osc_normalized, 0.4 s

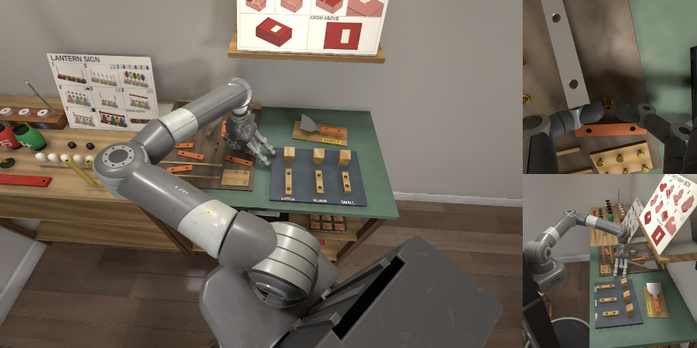R 523 -228 27, -1 0 -100, -90 -45 0, 13, tips 0 -20 158, 30 123 159, 0 17 160, -30 123 159. Base. Head -40 56. Camera -5 111 771, 43 -36 -83, -64 -77 0

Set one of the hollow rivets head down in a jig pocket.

[0.000, 0.000, 0.000, 0.000, 0.000, 0.000, 0.96, 0.000, 0.031, 0.002, 0.000, 0.000, 0.000, 0.000, -0.033, -0.001, 0.000, 0.000, 0.000, 0.000, 0.000, 0.000, 0.000, 0.000]
